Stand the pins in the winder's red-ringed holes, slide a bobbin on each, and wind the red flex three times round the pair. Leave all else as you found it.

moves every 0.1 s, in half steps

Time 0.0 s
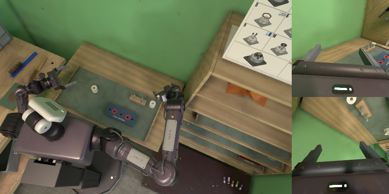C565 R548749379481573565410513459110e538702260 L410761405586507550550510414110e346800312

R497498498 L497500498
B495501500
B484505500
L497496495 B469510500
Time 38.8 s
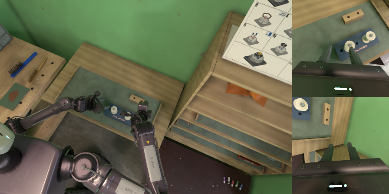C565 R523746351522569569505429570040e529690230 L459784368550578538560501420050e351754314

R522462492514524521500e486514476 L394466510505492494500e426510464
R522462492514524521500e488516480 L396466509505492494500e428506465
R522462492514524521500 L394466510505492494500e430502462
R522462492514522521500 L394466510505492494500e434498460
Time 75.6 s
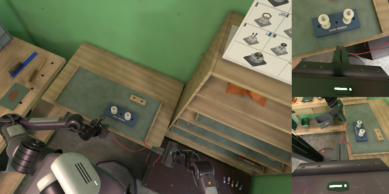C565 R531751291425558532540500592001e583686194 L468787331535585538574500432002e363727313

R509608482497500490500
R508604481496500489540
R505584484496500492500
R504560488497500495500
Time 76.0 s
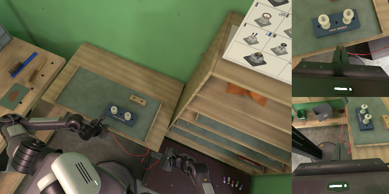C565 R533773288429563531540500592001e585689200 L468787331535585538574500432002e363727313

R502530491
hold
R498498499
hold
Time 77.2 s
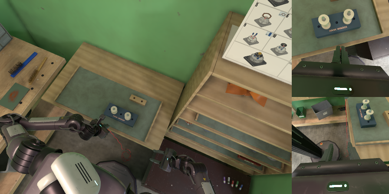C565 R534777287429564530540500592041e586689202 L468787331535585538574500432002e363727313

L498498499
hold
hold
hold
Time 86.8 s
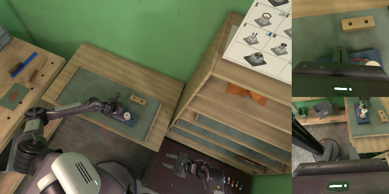C565 R550765280429564530540500592041e581685192 L489805374536582545578500438002e386735325

L577500464501510498500
L577500461501510498500
L572500455501512498500e551520497
L564498449501512498500
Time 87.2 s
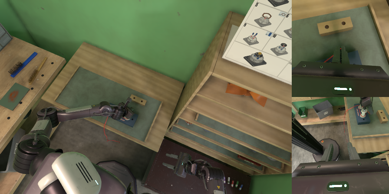C565 R550765280429564530540501592041e581685192 L504806367539581543574500432002e397739325

L547498435500510500500
L530498424500510500500
L505500417498510499500
L481500418497508500500
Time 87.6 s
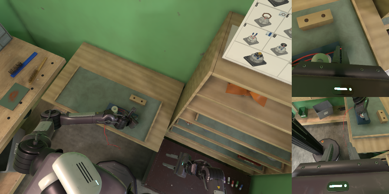C565 R550765280429564530540500592041e581685192 L510805349542582539568500426002e400741324

L458500428498504503500
L441498440498502503500
L426500461496498502500
L418500484496494502500
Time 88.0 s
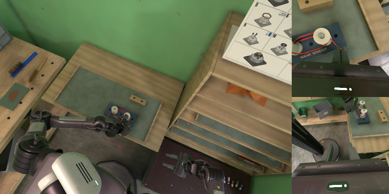C565 R550765280429564530540500592041e581685192 L497805339541583538568500427002e389740322

L415500501499492502500
L415500514499490502500
L414502521499488502500
L415500527499486502500
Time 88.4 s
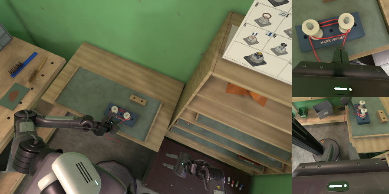C565 R550765280429564530540500592041e581685192 L479806342537584540574500432002e375732320

L415498529499484502500
L415498529499484502500
L415500529499484502500
L417500531499484502500
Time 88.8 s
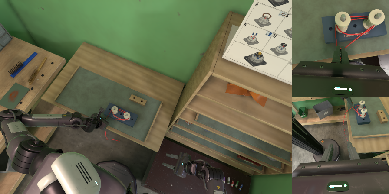C565 R550765280429564530540500592041e581685192 L461805349531585543581500442002e363723317

L414500534500482500500
L412498537500482500500
L412498540502482501500
L409498543502480501500
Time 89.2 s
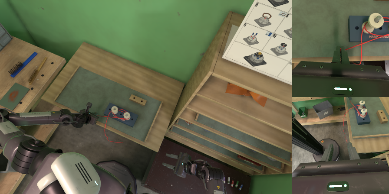C565 R550765280429564530540500592041e581685192 L442805357525585547588500453002e354713313

L408496552500480500500
L407496559500482500500
L410498564503482500500
L419498569503484500500
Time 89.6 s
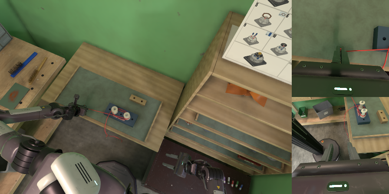C565 R550765280429564530540500592041e581685192 L423805370519584551594500466002e349704311

L438496581503488500500
L457494589506492499500
L483494579
L503494561503500500500
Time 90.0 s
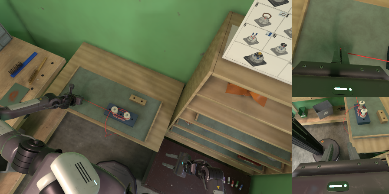C565 R550765281429564530540500592041e581685192 L416804388517583554596500471002e350704312

L508496532
L501498508
L498498499
hold
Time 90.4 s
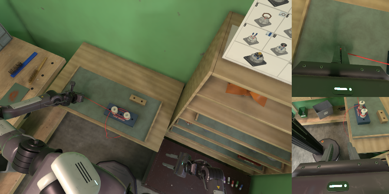C565 R550765280429564530540500592041e581685192 L417804391517582554596500470002e352706313

hold
hold
R500500500
hold
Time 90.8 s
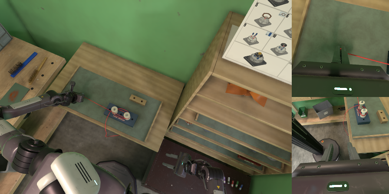C565 R550765281429564530540500592041e581685192 L417804391517583554596500470002e352706314

R500500497
hold
hold
hold
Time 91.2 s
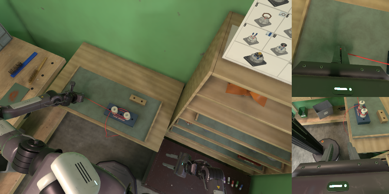C565 R550765280429564530540500592041e581685192 L417804391517582554596500470002e352706314

R498500499
hold
hold
hold
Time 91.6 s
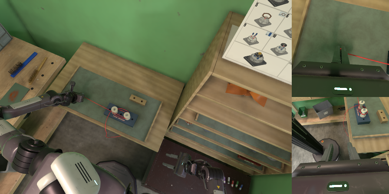C565 R550766281429564530540500592041e581685192 L417804391517583554596500470002e352706314

hold
hold
hold
L511498519503502500500
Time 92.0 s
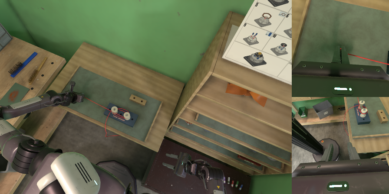C565 R550766280429564530540500592041e581685192 L417804391517582554595500470002e352706314

L526498541503504500500
L547496560503506500500
L565496570503508500500
L579494568504508498500
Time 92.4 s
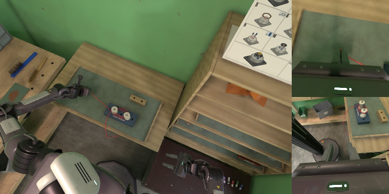C565 R550766281430564530540501592041e581685192 L429803405520581555594500465002e360715319

L587494561504510498500
L591494552503510500500
L594494542503510500500
L599494533504510498500
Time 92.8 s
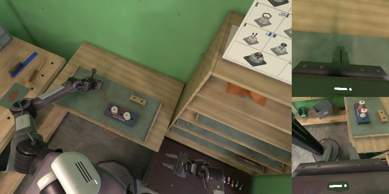C565 R550766281429564530540500592041e581685192 L449803417525580555591500458002e375723328

L601494527502510497500
L603492518501510498500
L605494510503510500500
L605496500503512500500
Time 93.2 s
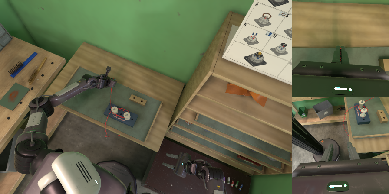C565 R550766281429564530540500592041e581685192 L473802421530579554587500451002e393726334

L604496491501512498500
L603494480501510498500
L601496473501510498500
L597496465501510498500
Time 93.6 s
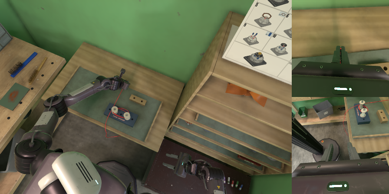C565 R550766280429564530540500592041e581685192 L493801417534578552583500445002e409727337

L596498454501512498500
L591496444501512498500
L586496438500512500500
L579498430500510500500
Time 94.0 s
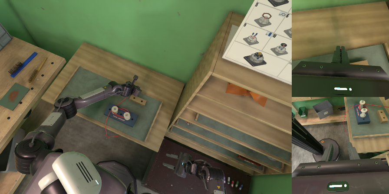C565 R550766280429564530540500592041e581685192 L514801406539578549578500438002e420728336

L572500422500510500500
L561502413500512500500
L551500407500512500500
L537502402500510500500
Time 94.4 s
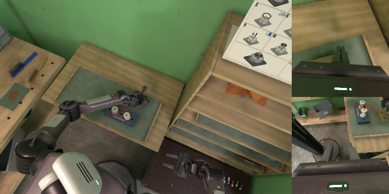C565 R550766280429564530540500592041e581685192 L528802388542578546573501431002e425731333

L527504396497510500500
L511506393497510500500e488526483
L496508392499510502500
L484508395498510503500
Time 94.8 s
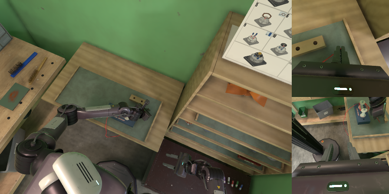C565 R550766280429564530540500592041e581685192 L531803361545579541567500425002e422736330

L473506399498508503500
L464506404496506502500
L457506409496506502500
L446504416498506503500
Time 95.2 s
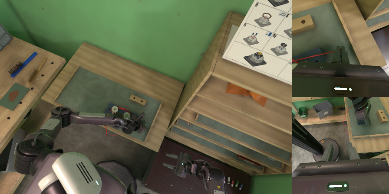C565 R550766280429564530540500592041e581685192 L523805341545581537563500422002e413739328

L436504423498506503500
L423502439498502503500
L414502457498500503500e431496491
L408502478498496503500
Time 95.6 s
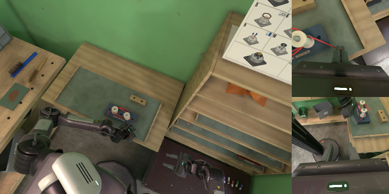C565 R550766280429564530540500592041e581685192 L506805329544583535562500421002e399738326

L406502496498492503500
L408502513498490503500
L409502524499488502500
L411500531499486502500
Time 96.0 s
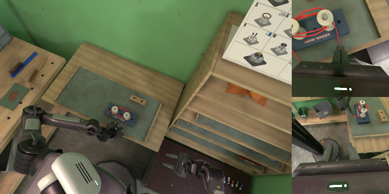C565 R550766280429564530540500592041e581685192 L486805333540584537568500427002e382732325

L411500534499484502500
L415500539499484502500
L417500544499482502500
L423500551500482500500
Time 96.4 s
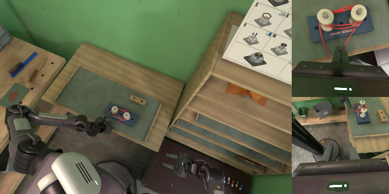C565 R550766280429564530540500592041e581685192 L469805342534585541577500437002e369724322

L429502556500484500500
L439500567500484500500
L451500574502484501500
L466500581503488500500
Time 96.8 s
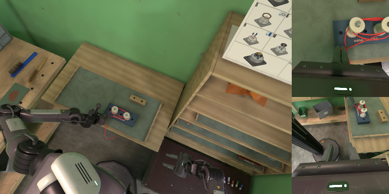C565 R550766280429564530540500592041e581685192 L458805355530584545583500445002e363718321

L479500583503490500500
L497498584504494498500
L514500582504496498500
L533498577504500498500
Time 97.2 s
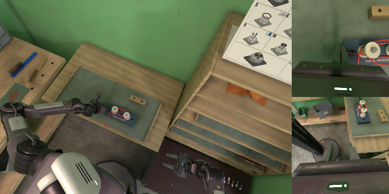C565 R550766280429564530540500592041e581685192 L459806375529583548586500449002e366718324

L549498567504502498500
L556498552504504498500
L549498534503504500500
L530496517
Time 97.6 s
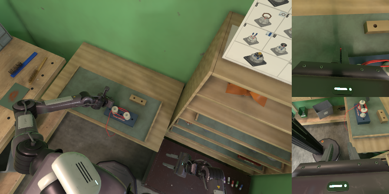C565 R550766281429564530540501592041e581685192 L470806386531582549585500447002e377723329

hold
hold
hold
hold
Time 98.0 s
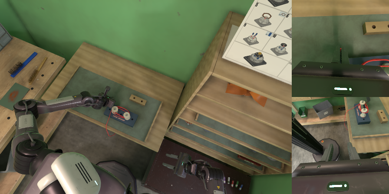C565 R550766280429564530540500592041e581685192 L470805386531582549585500447002e378723329

hold
hold
hold
hold
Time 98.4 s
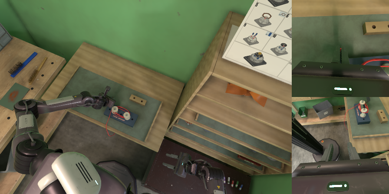C565 R550766280429564530540500592041e581685192 L470806386531582549585500447002e378723329

hold
hold
hold
hold
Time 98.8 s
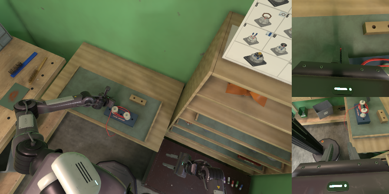C565 R550766280429564530540500592041e581685192 L470806386531582549585500447002e378723329

hold
hold
hold
hold
